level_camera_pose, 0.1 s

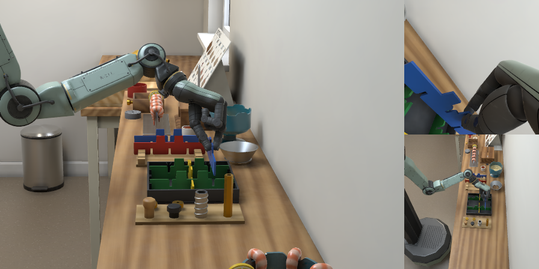R 33 468 1583, 14 86 -49, 99 -17 -1, 0, tips 19 46 148, 22 63 150, 8 54 76, -14 51 68. Camera 591, 0 27 96, 100 -2 0
R508617646514586451599483499000t500500500i500500500m500500500r500500500

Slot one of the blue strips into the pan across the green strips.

R509620645515586450598483499000t502511496i502489496m500500501
